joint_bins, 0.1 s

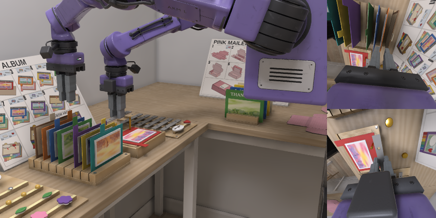R joints 93 17 69 76 -57 -85 -3, 555 -56 67, 0 0 -100, 99 -10 0, 17. L joints 108 12 53 61 -32 -87 -32, 621 108 152, 0 1 -100, 100 -9 0, 15. Torso joints 806. Base. Camera -8 974 400, 35 -90 -26, -93 -37 1

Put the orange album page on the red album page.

129 129 127 133 127 129 130 0 126 128 127 128 127 131 126 40 128 128 128 128
